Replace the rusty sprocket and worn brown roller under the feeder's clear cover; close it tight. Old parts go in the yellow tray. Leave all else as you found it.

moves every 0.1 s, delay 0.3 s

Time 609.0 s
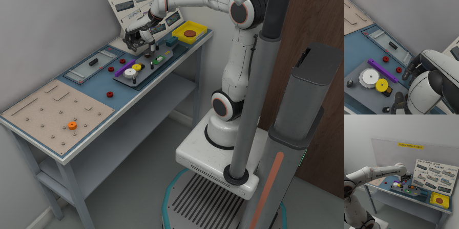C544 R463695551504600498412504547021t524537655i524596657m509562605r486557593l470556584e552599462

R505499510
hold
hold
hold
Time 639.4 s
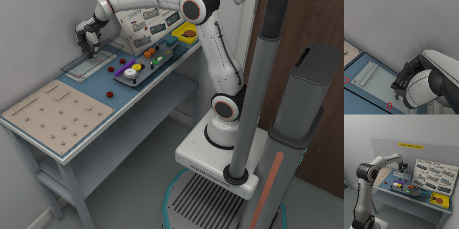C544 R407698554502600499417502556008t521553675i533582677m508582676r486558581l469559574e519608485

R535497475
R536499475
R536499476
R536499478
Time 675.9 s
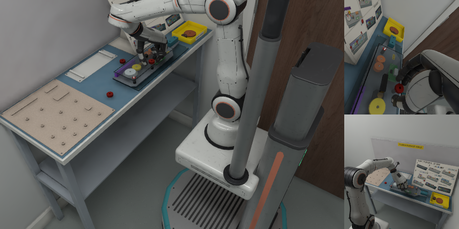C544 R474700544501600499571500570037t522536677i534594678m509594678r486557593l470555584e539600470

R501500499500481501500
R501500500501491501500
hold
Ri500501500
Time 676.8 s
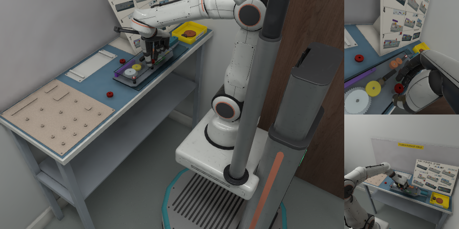C544 R474700543501600500520500598035t521538677i534595678m509594678r486557593l470555584e555599461

R500500500t502519494i498493497m499491496r500500496l501500496
Rt502524492i498488496m499488495r500500496l501501496
Rm500490496r500500496l501501496
Rt502522493r500500496
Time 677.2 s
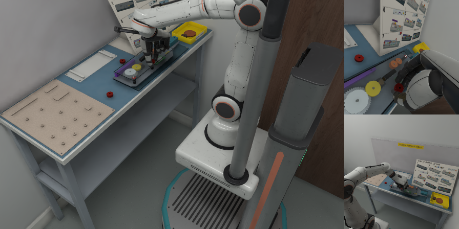C544 R475700543501600500520500598022t522545676i534589678m509588677r486557593l470556584e556599461

R500499501500505500500r500501496l500501497
R500499501500515500500r500501496l500501497
R500499501500524500500r500501496l500501497
R500499501500530500500
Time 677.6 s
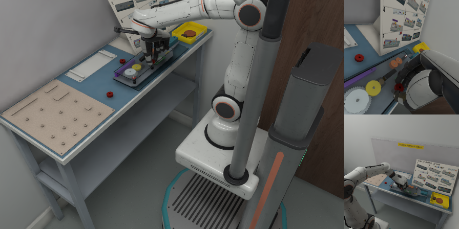C544 R474700543501600500520500598016t522548676i533586677m509585677r486557587l470557579e555599461

R500499501500536500500t505522493m499490496r499501497l500501497
R500499501500541500500
R501499501499545499500t508522493i498492498m499489495r499502498l500501498
R501499502499549499500
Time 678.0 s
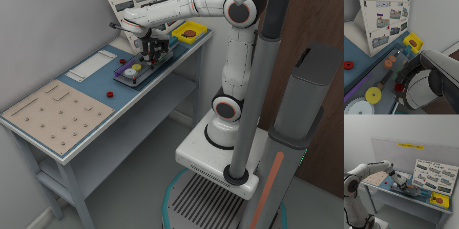C544 R474700543500600500550500587016t518548676i533585677m509586677r486558583l470558575e547599466

R500500502499549500500
R500500503499546500500t512522493i498490497m500492497r500502499
R501500503499543500500
R501500503499539500500t514521493i498489496
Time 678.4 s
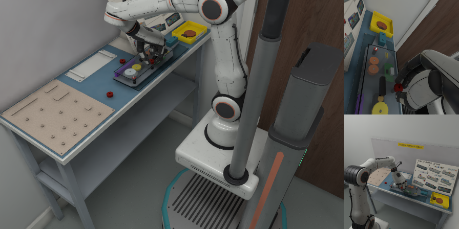C544 R474700543501600500593499537014t515549675i534586677m508583676r486560581l469559573e529603476

R501500502499534500500
R502500503500529500500
R502500503500520500500
hold
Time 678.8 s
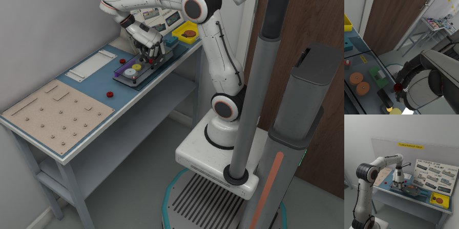C544 R474700543501600500597499475014t516550675i534587678m508583677r486561580l469559573e520608487

Rt512520493i497487496
R503500502500501501500
hold
Rt513520493
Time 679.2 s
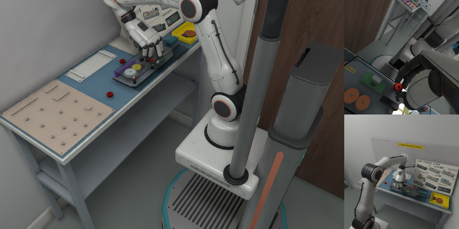C544 R473700543501600500585499448014t518550675i534587678m508583677r486561580l469559573e518610491

Rt507510497i498493498m500496498
Rt499500500i501500500m500499500
Rt500499500i500501500m500501500
Rt500499500i500502500m500501500
Rt502499500i499503500m500502500
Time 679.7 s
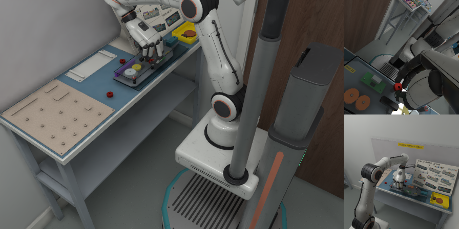C544 R473700543500600499585500448014t518550675i534587678m508584677r486561580l469559573e518610491

Rt501498500i500503500m500503500
Rt503492500i500506500m500508500r500497504l501498503
Rt504490501i500504500m501509500r500496505l501497505
Rt503493501m501508501r500497510l501497508
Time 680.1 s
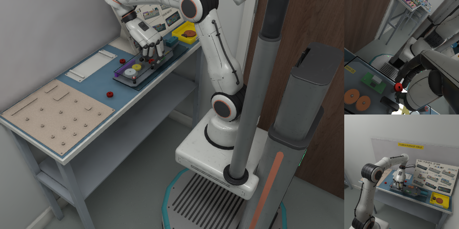C544 R474700544500600499585500447019t517547675i534589678m508586677r486561580l469559573e518610492

Rm500503501
R500495499m500500501r500500506l500500504
R500487499t502497501m500498500r500500503l500500502
R500480500500499500500r500500503l500500503
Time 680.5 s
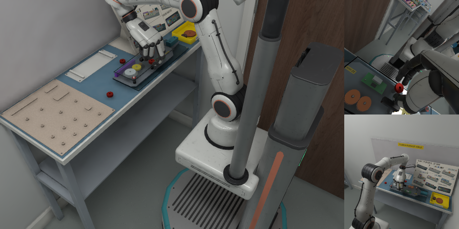C544 R474700544500600500585500447033t520540676i534594678m509595677r486557586l469556578e518610492

R499479501500498500500
R496484502500495500500t500501500r500500502l501500502
R493492504500490499500
R488497506500485499500
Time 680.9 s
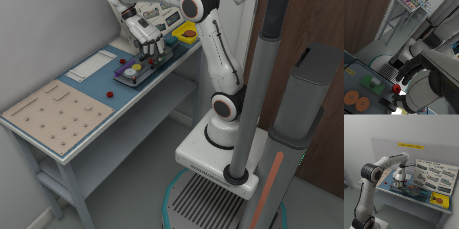C544 R474695544500600500585500448036t522538677i534594678m509595678r486557592l469556582e519610491

R484500508500480500500
R481500509500475500500
R478499512501471500500
R475500513501468500500
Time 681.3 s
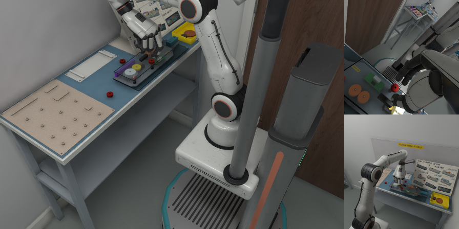C544 R470691546501600499592499460035t522538677i534594678m509595678r486557594l470556584e517610491

R473500514501466501500
R472499514501465501500
R472499514501465501500
R473500514501466501500
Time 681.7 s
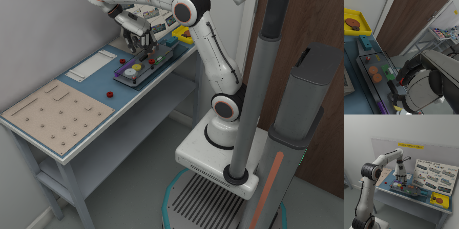C544 R460691551501600499600499502035t522538677i534594678m509595678r486557594l470556584e512612489

R475499513501468502500
R478501512501471502500
R481505510501475502500
R486513507501481502500
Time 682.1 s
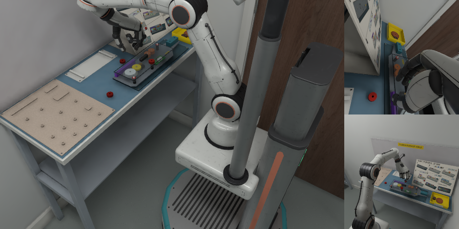C544 R448692557502600499586499552035t522538677i534594678m509594678r486557594l470556584e510612486

R491521505501488502500
R496525503501494502500
R499525501501497501500
R501517500
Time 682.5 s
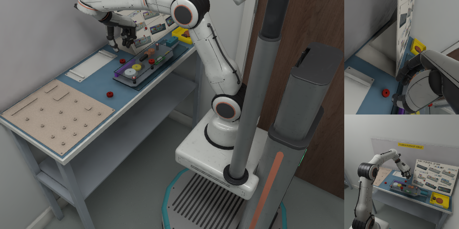C544 R439695561502600499561500579035t522538677i534594678m509594678r486557594l470556584e512611484

R501508499
R501501499500501501500
R501499500
hold
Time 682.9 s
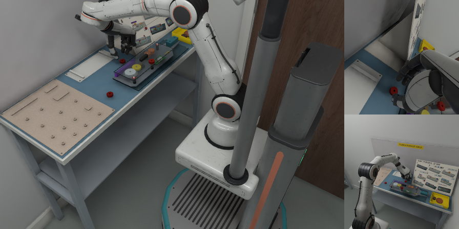C544 R438705562502600500555499583035t522538677i534594678m509594678r486557594l470556584e510612485

hold
hold
R502499499
hold
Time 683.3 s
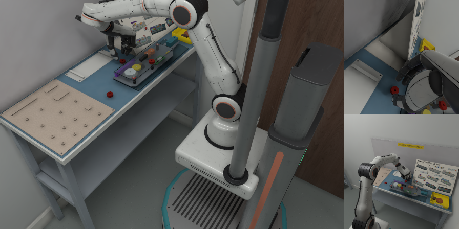C544 R438705562501600500556500583035t522538677i534594678m509594678r486557594l470556584e511612485

hold
hold
R502506500
R502512500
R502514500
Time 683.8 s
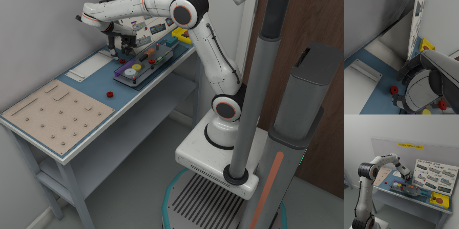C544 R438705562501600500556500583035t522538677i534594678m509594678r486557594l470556584e511611485

R502512500
R501509500
R501507500
R501504500
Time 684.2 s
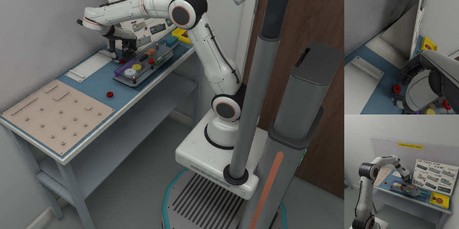C544 R438710562501600500556500583035t522538677i534594678m509594678r486557594l470556584e510612485

hold
hold
Rt500503500i499497500m500497500
Rt500508500i499492500m500492500
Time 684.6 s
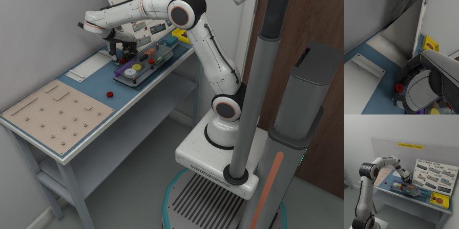C544 R438713562501600500556500583035t522538677i534594678m509594678r486557594l470556584e509613486

Rt500502500i500498500m500499500
Rt500509498i500496499m500497499r500500498l500500499
Rt501519495i499492498m499492497r500500496l500500496
Rt502528491i498486496m499486495r500500496l501500496
Rt502522493r500500496l501501496
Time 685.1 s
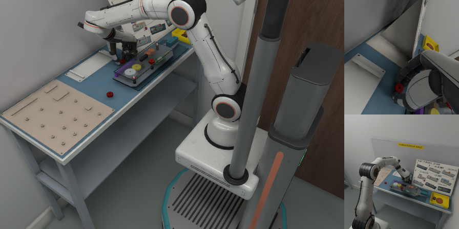C544 R438713562501600500556500583026t522543677i534590678m509590678r486557594l470556584e509613486

Rr500500496l501501496
R501498500t502521493m500489496r500500496
R501492500r500501496l500501497
R500483500t502522492i498489497m500489496r500501496l500501497
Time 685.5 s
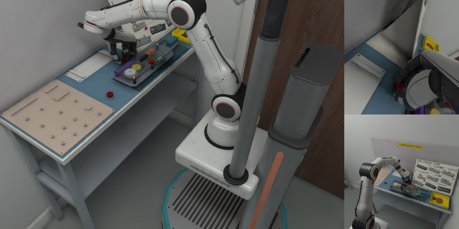C544 R438713562501600500556500583016t522550675i534587677m508587677r486557589l470556580e509613486

R500473500t502523491i498488496m499488495r500501496l500501497
R501465500r499501496l500501497
R503464500500498500500t502523492
R505466501500496500500i498487496m500487495r499502498l500501498
